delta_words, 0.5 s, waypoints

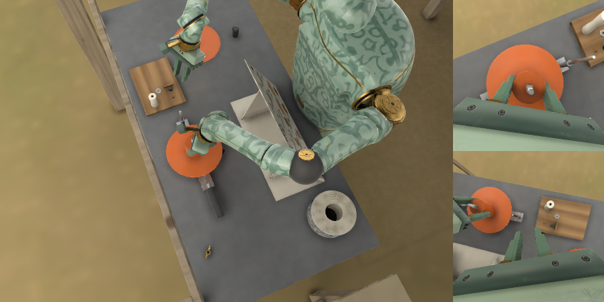R -130 1054 674, -25 93 -26, -73 -1 68, 25. L -90 1178 477, -40 91 9, 24 1 97, 54. Base. Camera 1276, 2 93 36, 100 -2 0

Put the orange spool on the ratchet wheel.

R down 1 near 1 tipright 1 L left 1 tipaway 0 open 15 B500500500
